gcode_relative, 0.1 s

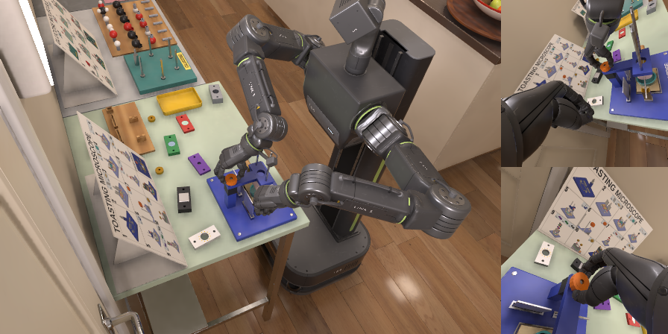R 493 110 143, 0 0 -100, 97 -26 0, 27, tips 12 19 104, 19 59 106, 5 58 105, -9 35 47, -18 35 43. L 472 279 202, 0 0 -100, -67 74 0, 0, tips 12 -35 104, 20 -42 105, 5 -42 105, -8 -35 51, -18 -34 46. Base. Camera 803 759 1046, -32 -56 -76, -90 43 6

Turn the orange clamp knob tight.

T1 G91 G1 X0.0 Y0.0 Z0.0 A0.0 B0.0 C5.5 S13.2
T1 M100 (thumb) -2.0 -7.0 1.5
T1 M100 (index) 0.5 4.0 1.0
T1 M100 (middle) 0.0 3.0 1.0
